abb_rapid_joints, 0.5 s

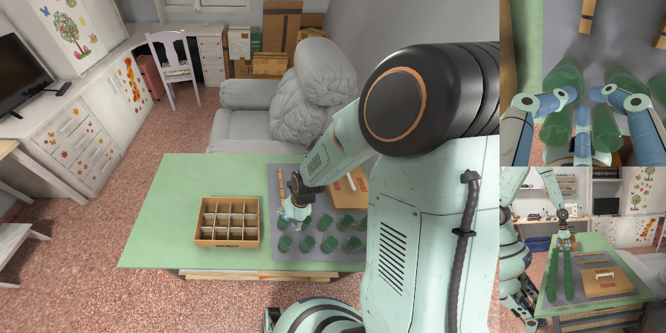R joints -11 28 132 -2 16 120, 348 72 892, 0 0 -100, -30 -96 0, 18, tips 0 -17 146, 15 9 147, -15 8 147. Torso joints 320. Base. Camera 45 214 1567, 64 4 -77, 6 -100 0
MoveAbsJ [-11.2,28.1,132.1,-1.7,16.0,120.0], vmax, fine, tool0;
g_MoveTo 17.9;
Set_thumb [0.0,-16.6,146.3];
Set_index [14.9,8.7,146.8];
Set_middle [-14.8,8.4,147.0];
Set_torso [320.3];
Set_base [0.0,0.0,0.0];

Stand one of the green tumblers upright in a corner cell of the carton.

MoveAbsJ [-11.4,30.4,131.7,-1.9,14.1,120.5], vmax, fine, tool0;
g_MoveTo 0.0;
Set_thumb [0.0,-8.3,146.4];
Set_index [6.4,3.6,146.4];
Set_middle [-6.2,3.4,146.5];
Set_base [-0.1,-0.2,0.0];
